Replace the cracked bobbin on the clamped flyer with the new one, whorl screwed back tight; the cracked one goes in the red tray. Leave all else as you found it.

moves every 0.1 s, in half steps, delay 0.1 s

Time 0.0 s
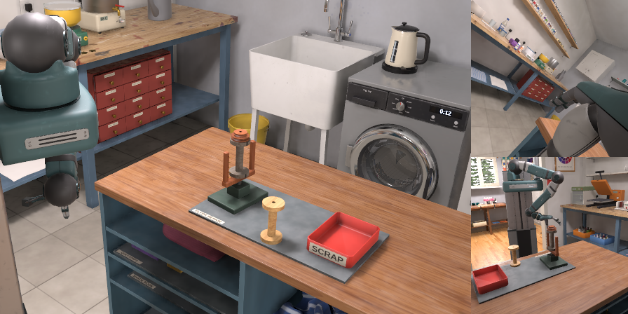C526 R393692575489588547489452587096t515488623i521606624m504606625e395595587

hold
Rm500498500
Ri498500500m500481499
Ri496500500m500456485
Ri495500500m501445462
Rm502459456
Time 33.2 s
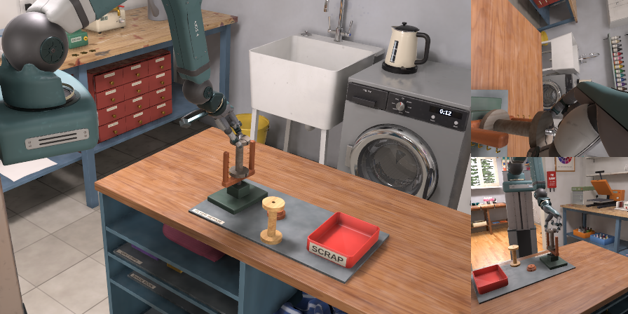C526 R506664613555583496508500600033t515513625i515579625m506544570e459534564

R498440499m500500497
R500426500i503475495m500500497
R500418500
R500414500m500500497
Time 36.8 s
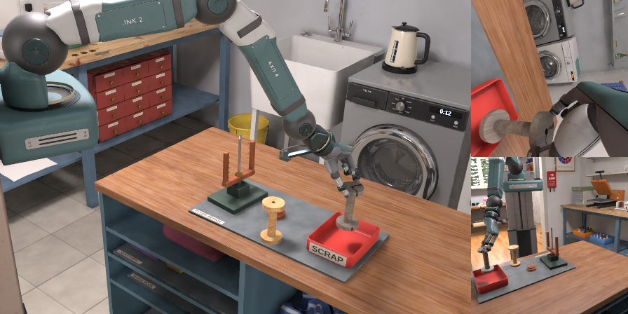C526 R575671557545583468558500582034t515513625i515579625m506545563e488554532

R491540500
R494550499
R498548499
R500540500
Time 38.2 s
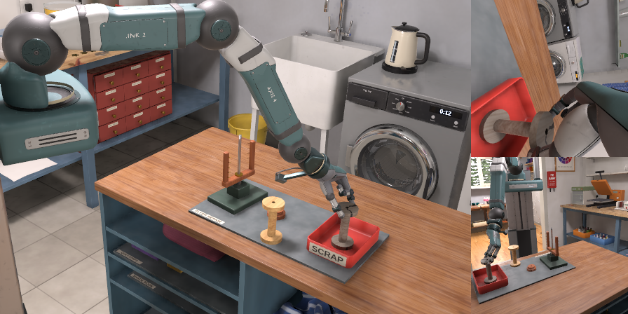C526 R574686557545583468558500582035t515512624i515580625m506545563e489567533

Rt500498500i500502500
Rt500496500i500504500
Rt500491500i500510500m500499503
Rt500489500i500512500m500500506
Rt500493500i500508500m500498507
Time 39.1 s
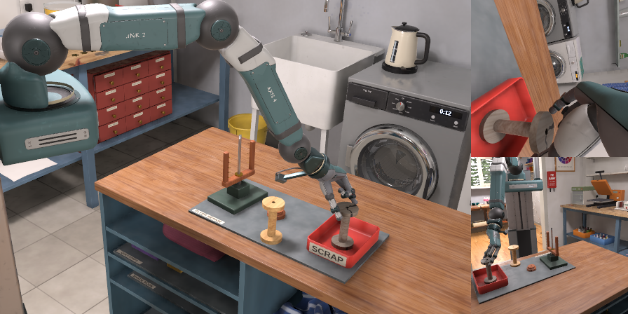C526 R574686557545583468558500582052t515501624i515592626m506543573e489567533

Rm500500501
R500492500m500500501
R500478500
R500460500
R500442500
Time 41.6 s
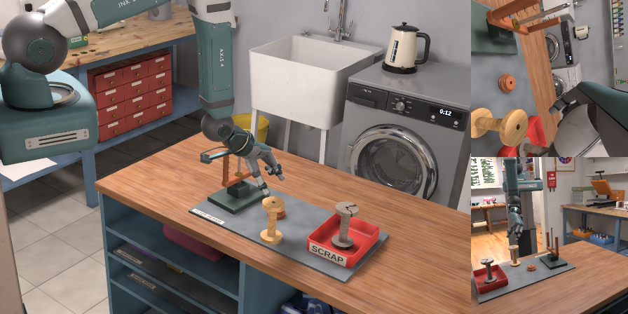C526 R527673562550583475545500589052t515501624i515592626m506543574e479540542

hold
R499510502t500502500i500498500
R499522502t500508501i500493501m500500498
R501536503t500503500i500498500m499500500
R501542503t500508500i500493500m500500498
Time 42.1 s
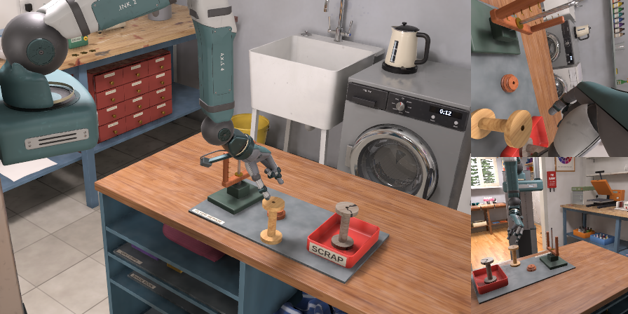C526 R527677563550583475545500590045t515506625i515588626m506544573e480544543

R500542500t500499500i500501500m500500501
R500536500t500497500i500503500
R500528500
R497520501i500502499
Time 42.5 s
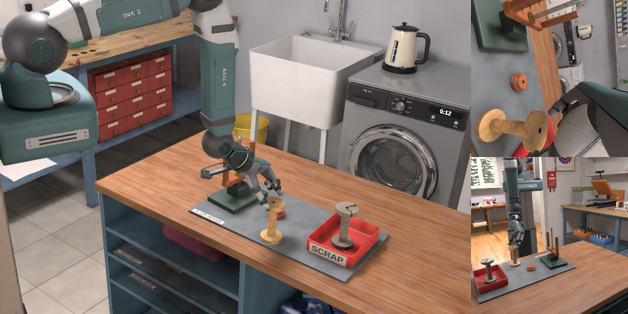C526 R527685563550583475545500589047t515505625i515590626m506543574e482552544

R499510502
hold
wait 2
Rt500502499i500494500
hold
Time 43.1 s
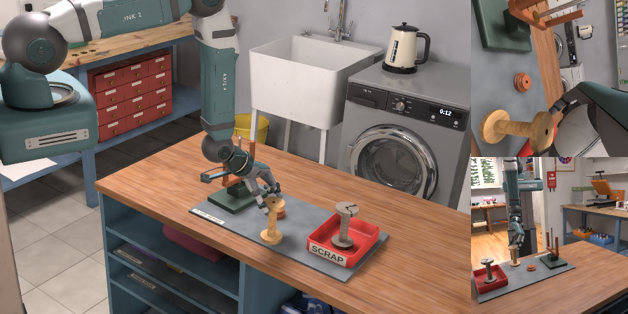C526 R527687563550583476545500590048t515504625i515590625m506544574e483553544

Rt500503499i500494500
Rt500505500i500494500
Rt500506500i500494500
Rt500506500i500495500
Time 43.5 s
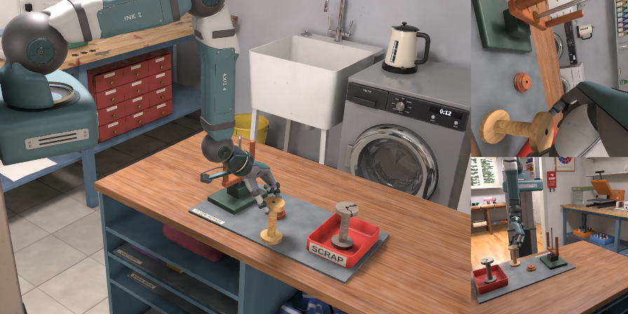C526 R527687563550583476545500590040t515508624i515582625m506544574e483553544

Rt500505500i500495500
Rt500503500i500497500
Rt501509500i501490499m500500498
Rt501517499i502483498m500500497
R500494500t501518498i502482497m500500497
R500480500t501520497i502480496m500500497
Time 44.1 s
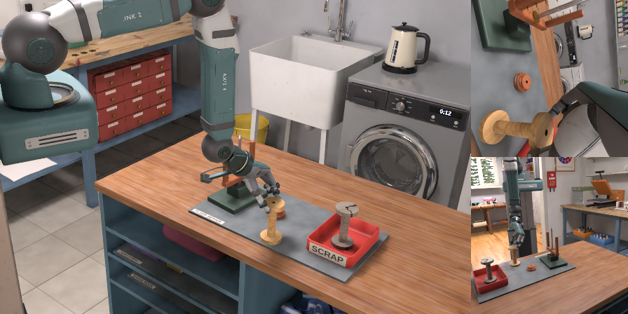C526 R527686563550583475545500590034t515512624i515578625m506544572e483553544

R500460500m500500497
R500440500500500500500m500500497
R498422499m500500497
R500404500
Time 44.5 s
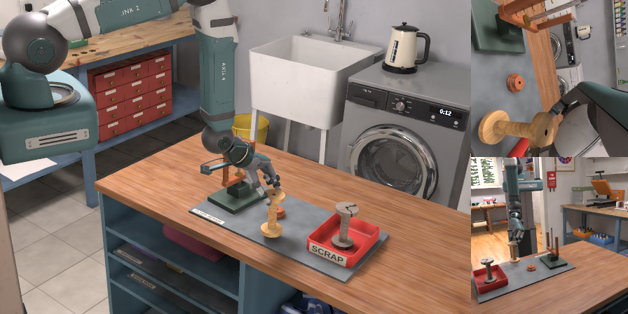C526 R527677563550583476544500590034t515512624i516578625m506544568e479541542

R501396498m500500497
R501394498
R501394498m500500497
R501394498
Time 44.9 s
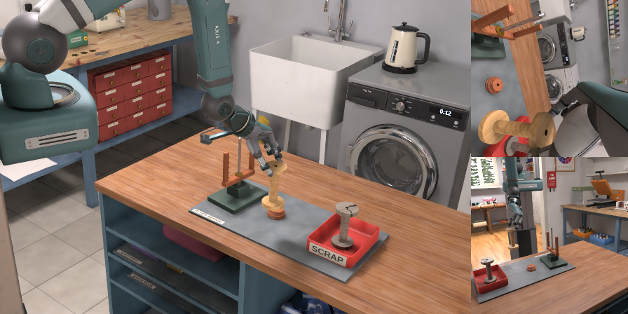C526 R527654563550583476544500590034t515512624i516578625m506544565e470521537

R500396504
R496402512500496500500m500501499
R488418527500492500500
R480440546500488500500
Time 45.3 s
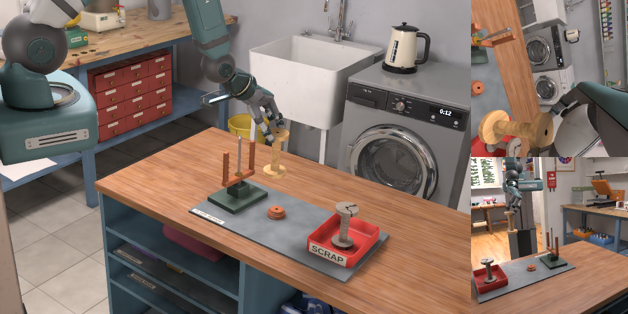C526 R526633565551583476543500590034t515512624i515578625m506544563e456506532

R475466559499486502500
R471484566500484500500
R469496570500484500500
R468500572500484500500
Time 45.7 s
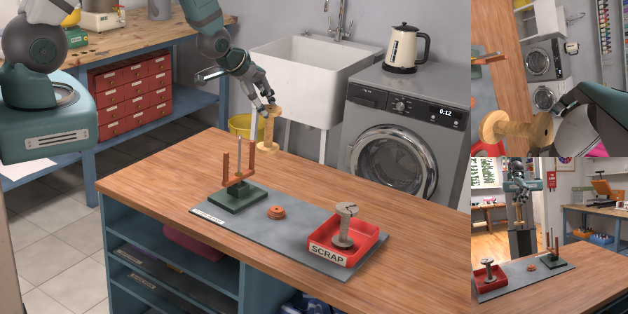C526 R521626578553583482533500594034t515512624i515578625m506545563e451504535

R467500571500484500500
R467500571500484500500
R467500571502484501500
R467500571502486501500
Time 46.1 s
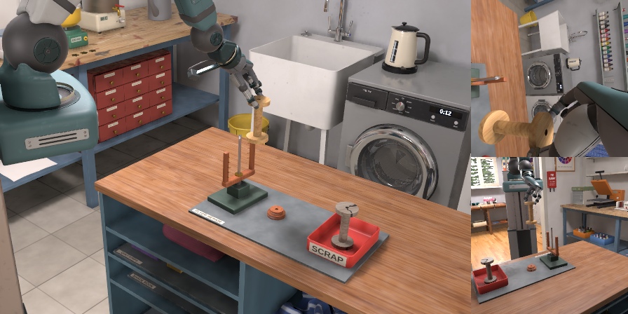C526 R514626592554583488522500598034t515512624i515578625m506545563e448505541

R467500571500486500500
R467498571500486500500
R470506561500488500500
R478516545500490500500
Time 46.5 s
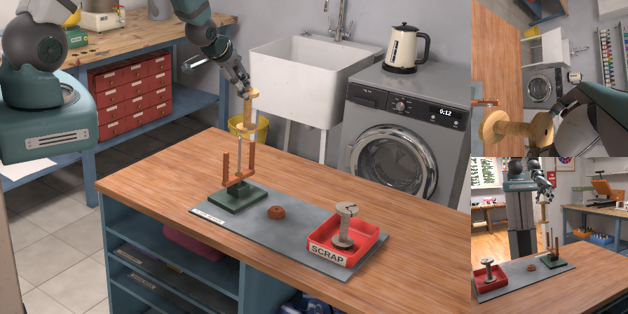C526 R508626607555583494511500599034t515512624i515578625m506545563e446507547

R487524529
R493526512
R495518504
hold
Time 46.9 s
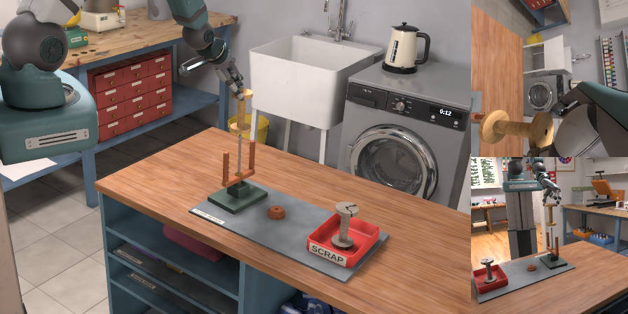C526 R506631612555583495508501600034t515512624i515578625m506545563e448510551

R500500500
hold
hold
R501502503
R500506504
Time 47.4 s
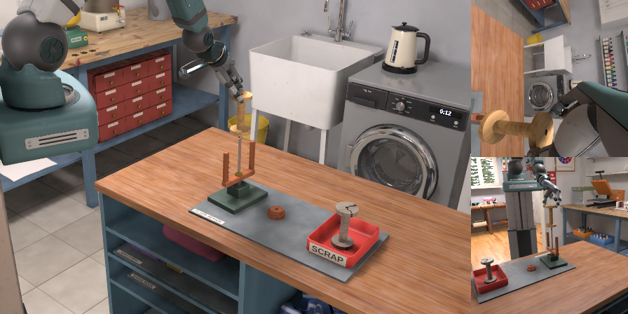C526 R506632612555583495508500600034t515512624i515578625m506545563e448511551

R501508503
R500508500500500500500
R500506500
R498506499
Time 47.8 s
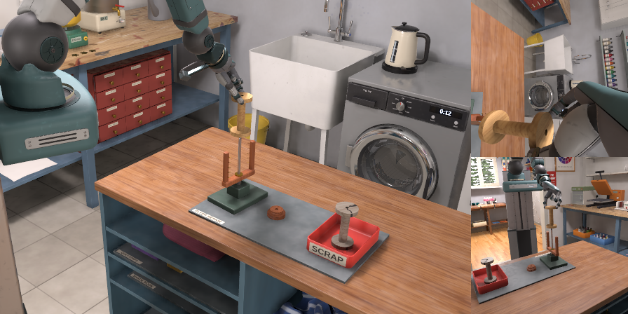C526 R506634613555583496508500600034t515512624i515578625m506545563e448512552

hold
R500504500
R501506498
R501506498
